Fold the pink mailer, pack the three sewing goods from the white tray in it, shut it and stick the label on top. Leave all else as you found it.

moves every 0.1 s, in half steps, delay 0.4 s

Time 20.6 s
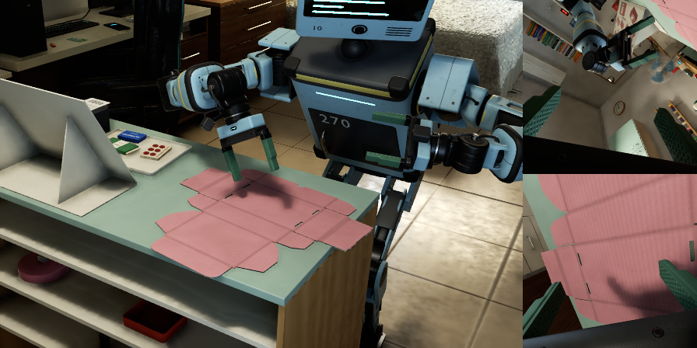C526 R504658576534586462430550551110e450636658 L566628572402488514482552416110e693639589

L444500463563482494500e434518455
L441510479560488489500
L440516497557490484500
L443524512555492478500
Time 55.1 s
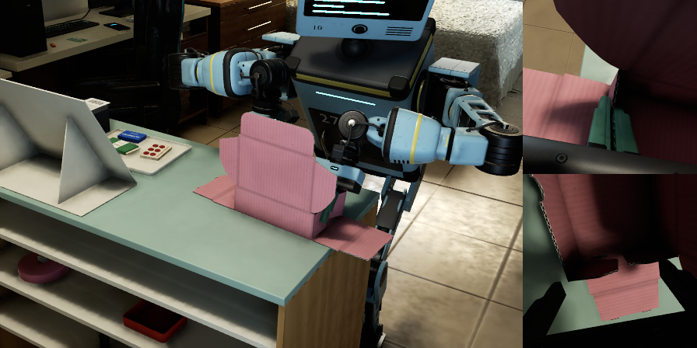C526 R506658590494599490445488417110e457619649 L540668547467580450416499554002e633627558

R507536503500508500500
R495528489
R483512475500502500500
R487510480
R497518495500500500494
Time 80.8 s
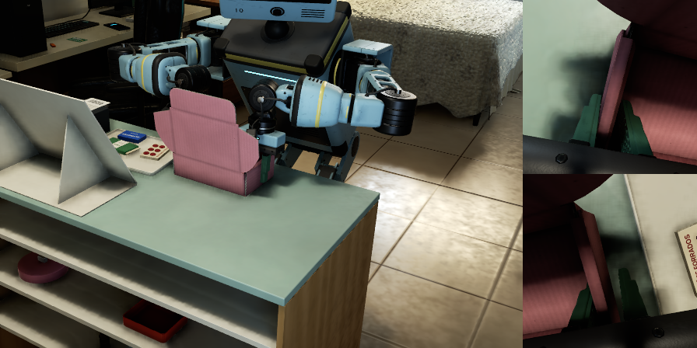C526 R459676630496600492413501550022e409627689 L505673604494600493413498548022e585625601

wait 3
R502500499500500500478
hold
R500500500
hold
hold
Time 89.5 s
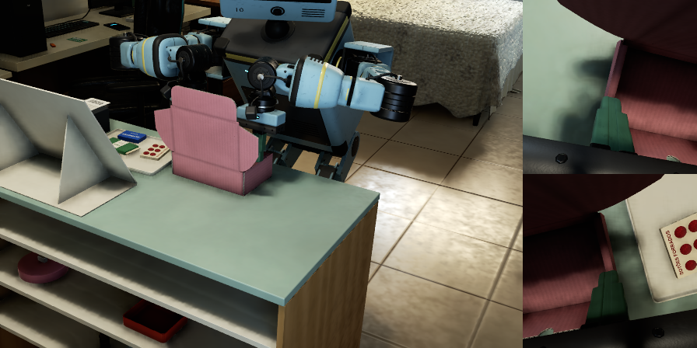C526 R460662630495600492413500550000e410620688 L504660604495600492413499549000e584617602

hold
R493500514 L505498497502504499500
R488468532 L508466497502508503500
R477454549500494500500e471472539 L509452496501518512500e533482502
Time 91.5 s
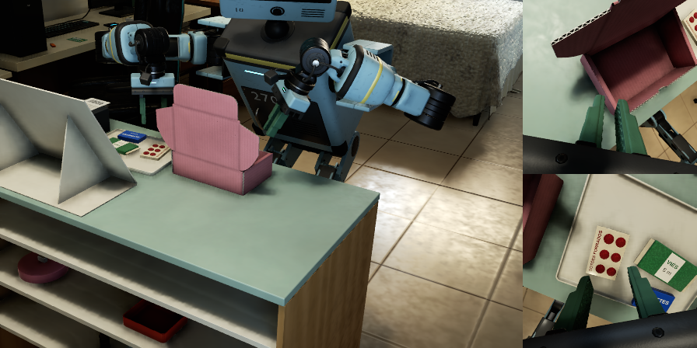C526 R432656647499600495403498478043e394622711 L510639602452588508475478594014e607622606

R458510509501462502507 L496480491488532515506
R458516509503462501500 L494480492489530517500
R456524510503462501507 L494482492488530518500
R457530512503462501500 L494482492487532516500
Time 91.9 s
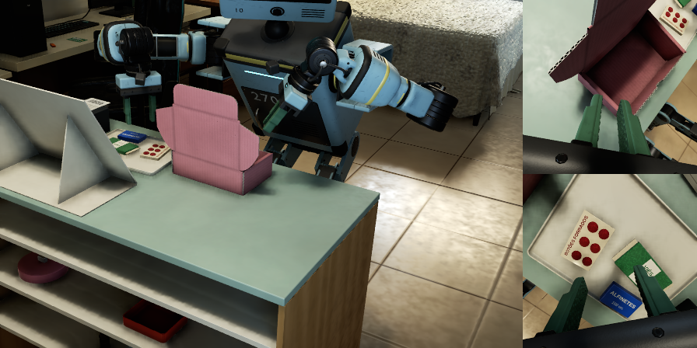C526 R424657649500600497411499454055e391623716 L509635600445583511497485599019e608623606

R459530510503466501500 L494480492487532516505
R474518505501478502500 L494482492487532516500
L497484492487530516500
L499490496492518510500e500498500
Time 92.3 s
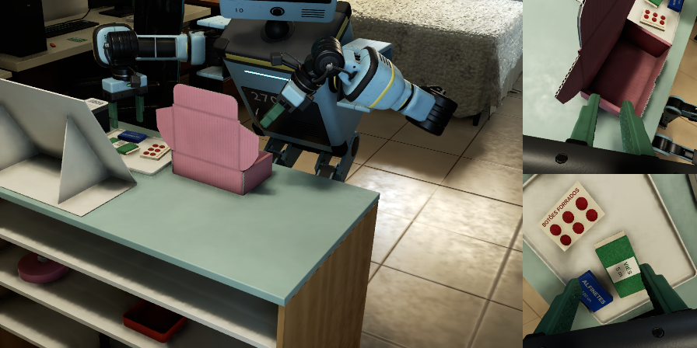C526 R415659651500600499428499431069e390625721 L508631598438577517522496598025e608625606

Le500494500
hold
hold
R508534490500500500496e501506497 L502500499500500500500
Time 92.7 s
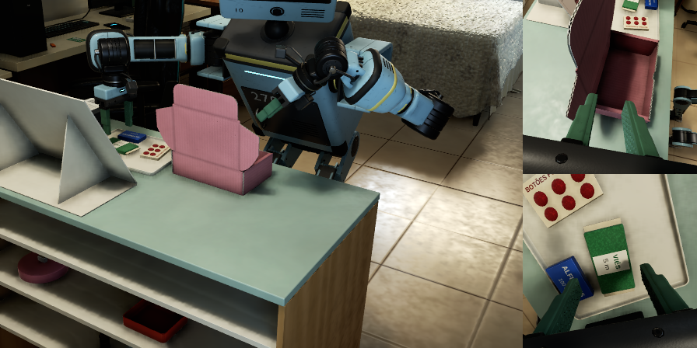C526 R408664653500600500444500417070e389627724 L507627596434571524544510589030e606627605

R514564481
R512566482 L499500498
R508546490500500500476
R503524498
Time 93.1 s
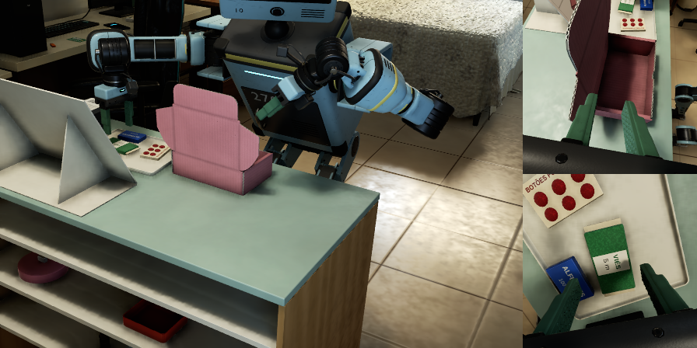C526 R408664653500600500443500418070e389627724 L507626595433570526548514587030e606627605

R504510502
hold
hold
R501510502
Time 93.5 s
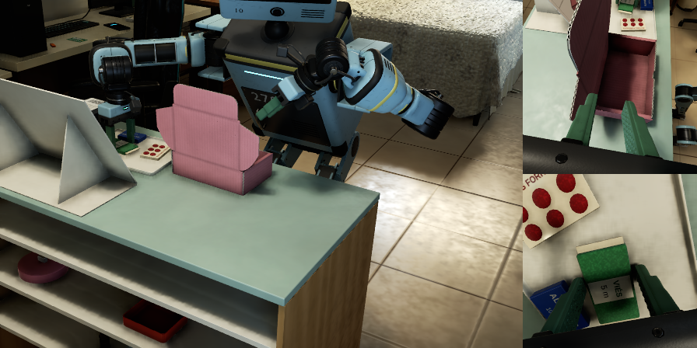C526 R410676650500600500443500418054e389631722 L507626595433570526548514587030e606627605

R501508502
R501498502
R501482502
R500454500
R500436500
R501456502
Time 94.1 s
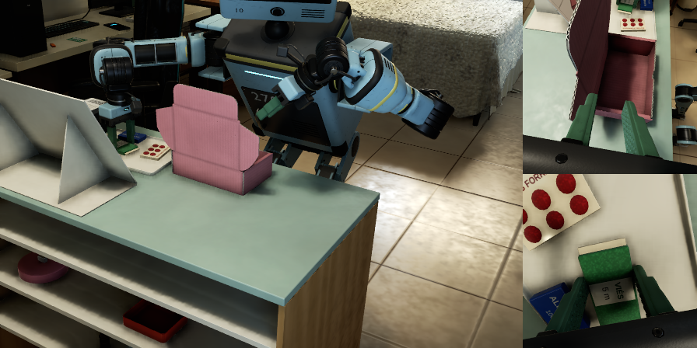C526 R411676650500600500444500417053e389632722 L507626595433570526548514587030e606627605

hold
R500498500
hold
R504494499
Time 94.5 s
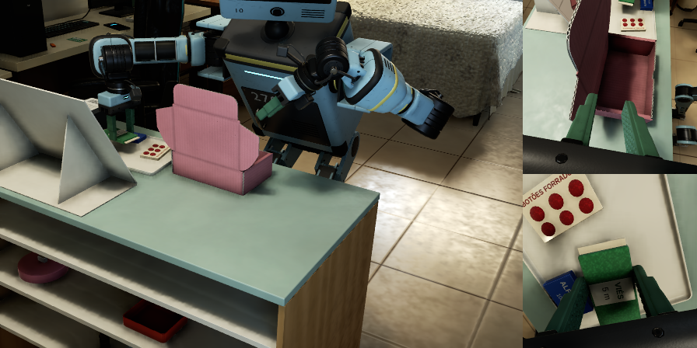C526 R411667650500600500444500417053e390629721 L507626595433570526548514587030e606627605

R534472494e506482484
R568448491e514458467
R588448487500498500500e518450462
R592462487500496500500e524460453
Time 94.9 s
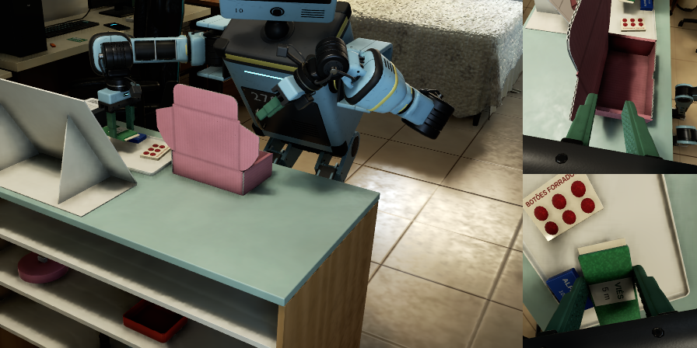C526 R411666650500600500443500417053e390628721 L507626595433570526548514587030e606627605

R597480484
R601494479500498500500
R600502467502496499500
R597500455
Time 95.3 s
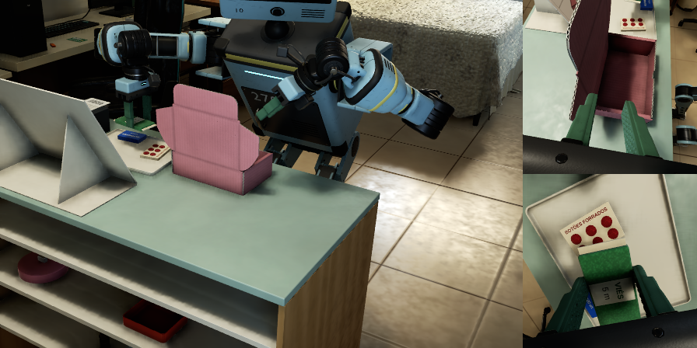C526 R423658648500600500444500417053e392621715 L507626595433570526548514587030e606627605

R594500447500498500500e560484424
R592500444498498501500
R591500442497496499500
R591500442
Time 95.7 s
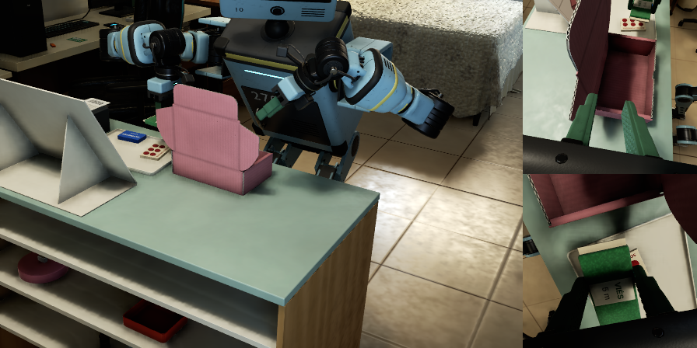C526 R447655641500600501446500416053e400617701 L507626595433570526548514587030e606626605

R590500445500498500500
R589506446500496500500e583490447
R571532455e568508457
R550562467e545530470
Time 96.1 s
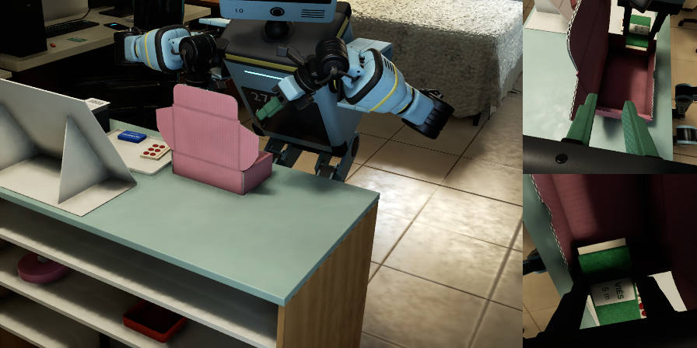C526 R467655629500600500448500415053e414615685 L507626595433570526548514587030e606627605

R524586482e518548483
R507586493e499544496
R500570500e493538500
R497544499499500498511e492520503
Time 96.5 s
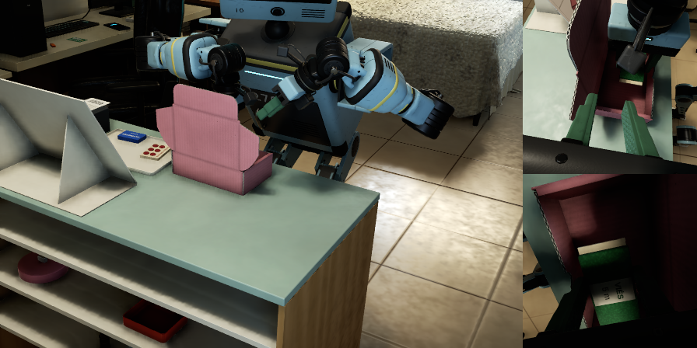C526 R484660618500600501450500414053e431615673 L508626595433570526548514587030e606627605

R498522501e497512499
hold
R500502500
hold
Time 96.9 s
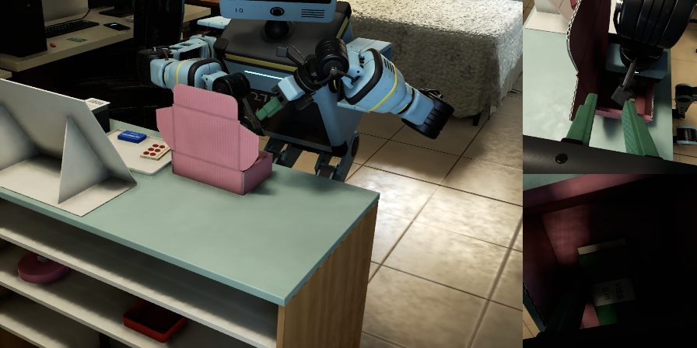C526 R486675617500600500450500414053e433624671 L507626595433570526548514587030e606627605

hold
R500452500
R498408501
R494402506498506501500
R486428514501514502500e494458509
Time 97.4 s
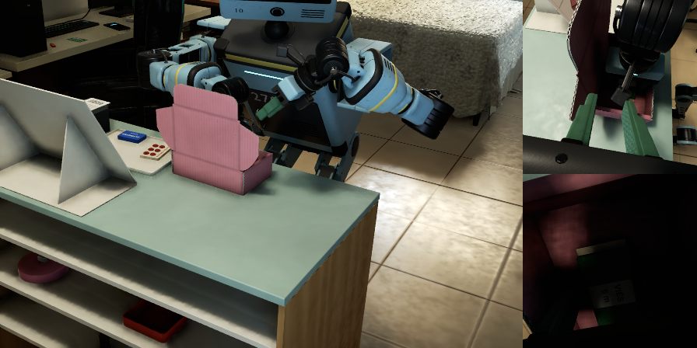C526 R486677617500600500450500414064e433626671 L507626595433570526548514587030e606627605

R468460521501524502500e473468520
R458486528500532500500e457486526
R453498534500536500500
R451502535500538500503
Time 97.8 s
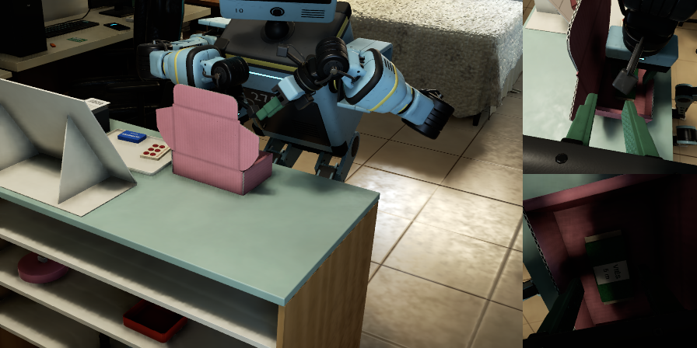C526 R486663617500600499448500414064e433618672 L507626595433570526548514587030e606627605

R452498532500540500500
R451502535502540499500
R451502535500538500500
R451500535500538500500
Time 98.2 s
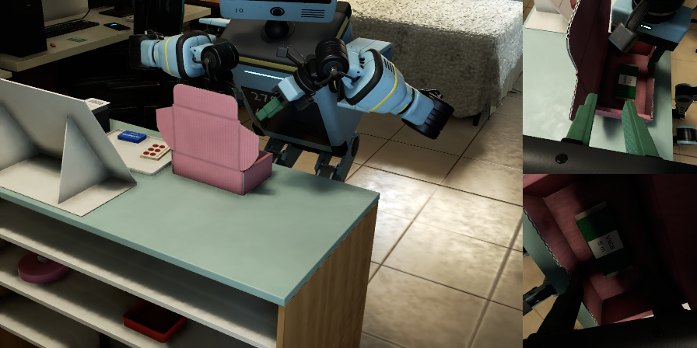C526 R477658623500600500431500428064e425615677 L507626595433570526548514587030e606627605

R453500534500538500500
R452500532502538499500
R450500533502538499500e461496545
R451502535500538500506
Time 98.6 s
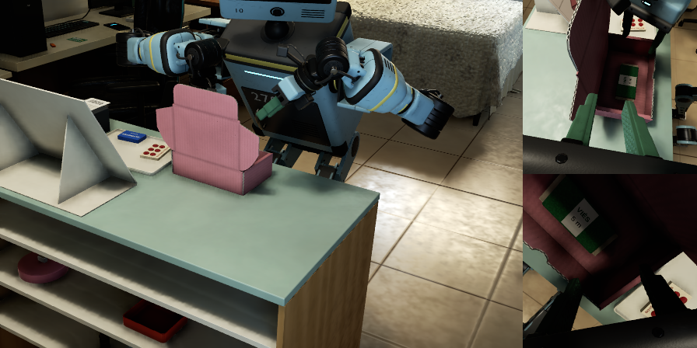C526 R468658630500600500414500448067e415615684 L507626595433570526548514587030e606627605

R453502534500538500500
R453506534500538500500
R450512533500538500500
R451520535500538500500
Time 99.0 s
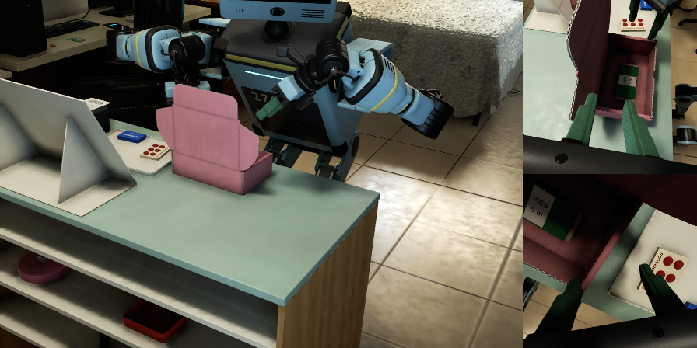C526 R458658637500600500403500475067e406615693 L507626595433570526548514587030e606627605

R451528535500540500500
R455528530500536500500
R472518519503522501500
Re497496507
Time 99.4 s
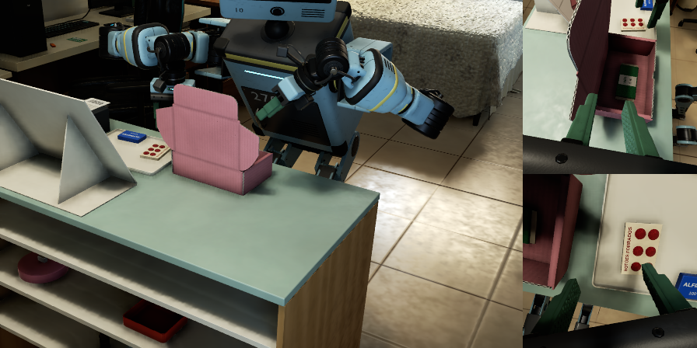C526 R446659646500600499400500507073e398617704 L507626595433570526548514587030e606627605

R500500500500500500500
hold
hold
R494532477500500500496
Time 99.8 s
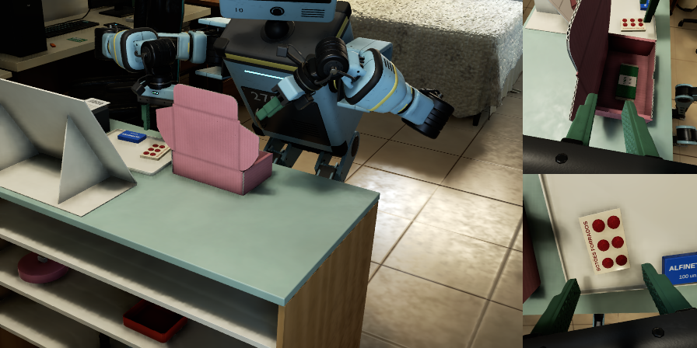C526 R437664652500600500405500532073e393620713 L507626595433570526548514587030e606627605

R488562457
R490564463
R495548482
R498526494
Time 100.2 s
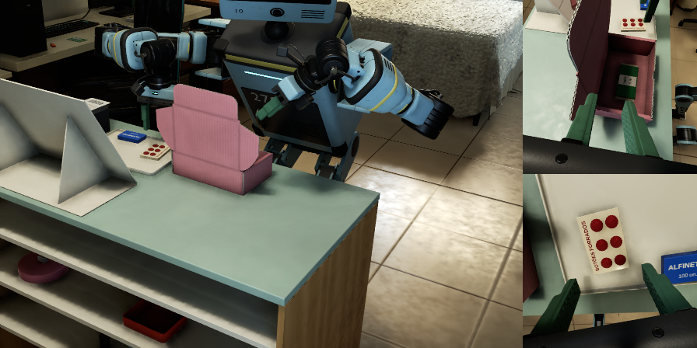C526 R437664652500600500405500532073e393619713 L507626595433570526548514587030e606627605

hold
hold
R500500500500500500474
hold
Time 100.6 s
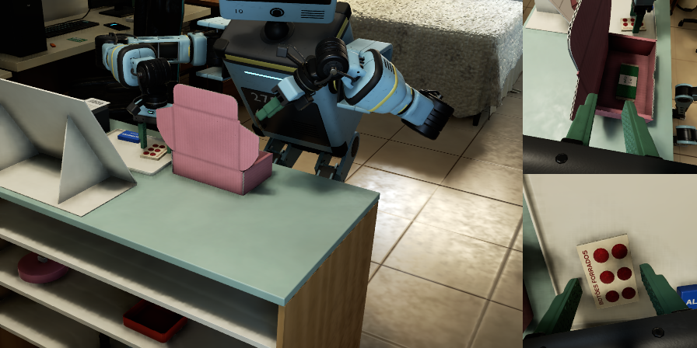C526 R435676645500600501405500532069e394625709 L507626595433570526548514587030e606627605

hold
hold
hold
hold
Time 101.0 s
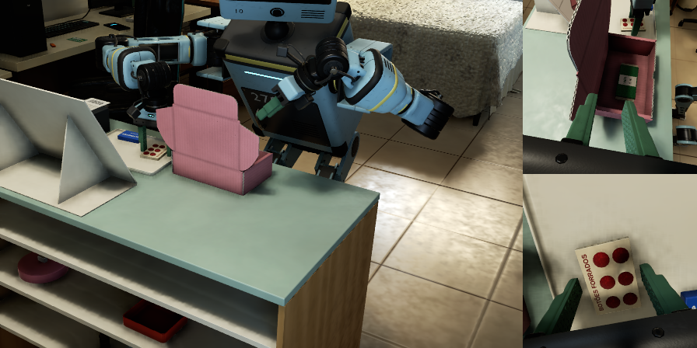C526 R435677645500600500405500532064e394626709 L507626595433570526548514587030e606627605

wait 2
R500498500
R500488500
R500474500
R500452500e501472502
R501438502e503466501
R501456502e503474501
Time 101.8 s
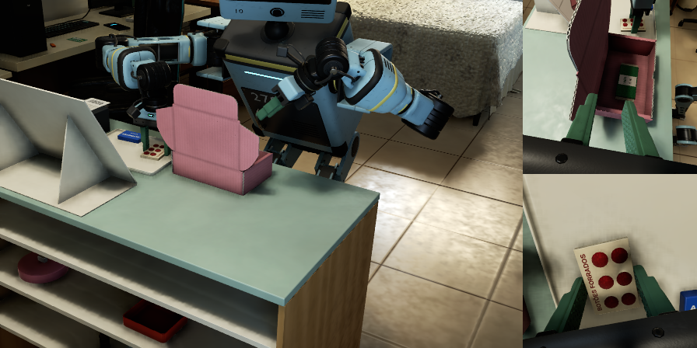C526 R435677645500600500405500532054e394626709 L507626595433570526548514587030e606627605

R500486500e502492499
hold
hold
R515458497500502500500
